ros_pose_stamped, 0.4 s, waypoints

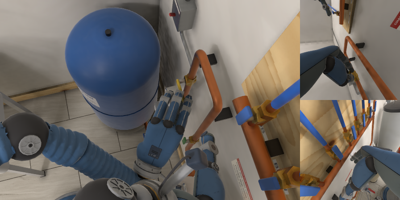R 538 -353 1469, 70 -8 -71, -40 -87 -30, 154, tips 26 -17 196, 37 167 199, 7 168 200, -22 168 194. L 735 -173 1166, 96 14 -23, -23 -1 -97, 8, tips 25 -55 197, 38 -87 200, 6 -91 200, -22 -82 194. Camera 429 -232 2066, 27 16 -95, 51 -86 0
right_pose: {position: {x: 0.5384, y: -0.3531, z: 1.4691}, orientation: {x: -0.890, y: 0.251, z: -0.376, w: 0.060}}
right_gripper: {position: 0.1536}
right_thumb: {thumb_x: 0.0263, thumb_y: -0.0173, thumb_z: 0.1964}
right_index: {index_x: 0.0371, index_y: 0.1670, index_z: 0.1985}
right_middle: {middle_x: 0.0070, middle_y: 0.1678, middle_z: 0.1996}
right_ring: {ring_x: -0.0221, ring_y: 0.1684, ring_z: 0.1937}
left_pose: {position: {x: 0.7353, y: -0.1732, z: 1.1658}, orientation: {x: -0.586, y: 0.519, z: -0.400, w: 0.477}}
left_gripper: {position: 0.0083}
left_thumb: {thumb_x: 0.0255, thumb_y: -0.0548, thumb_z: 0.1972}
left_index: {index_x: 0.0377, index_y: -0.0869, index_z: 0.1997}
left_middle: {middle_x: 0.0063, middle_y: -0.0911, middle_z: 0.1997}
left_ring: {ring_x: -0.0217, ring_y: -0.0819, ring_z: 0.1938}

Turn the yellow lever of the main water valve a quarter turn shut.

right_pose: {position: {x: 0.5386, y: -0.3523, z: 1.4690}, orientation: {x: -0.890, y: 0.251, z: -0.377, w: 0.060}}
left_pose: {position: {x: 0.7374, y: -0.1676, z: 1.1424}, orientation: {x: -0.527, y: 0.516, z: -0.408, w: 0.538}}
left_gripper: {position: 0.0000}
left_thumb: {thumb_x: 0.0275, thumb_y: -0.0640, thumb_z: 0.1947}
left_index: {index_x: 0.0370, index_y: -0.0785, index_z: 0.1965}
left_middle: {middle_x: 0.0070, middle_y: -0.0840, middle_z: 0.1976}
left_ring: {ring_x: -0.0217, ring_y: -0.0827, ring_z: 0.1938}
